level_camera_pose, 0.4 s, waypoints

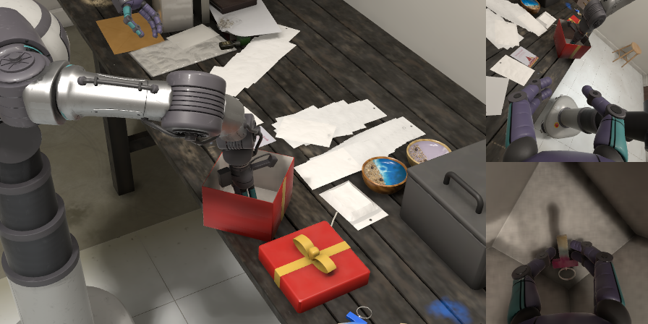R 6 895 947, 9 100 0, 44 -4 -89, 16, tips 0 -18 96, 8 9 96, -8 9 97. L -181 680 1207, 49 59 -64, -57 -34 -75, 34, tips 0 23 96, 8 -22 97, -8 -22 97. Camera 915, 0 64 77, 100 0 0
R502724487509600500544496411016t500500500i500500500m500500500 L455670552549559436443466425034t500500500i500500500m500500500

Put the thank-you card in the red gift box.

R502724487509600500544496411031t500497500i500511500m500510500
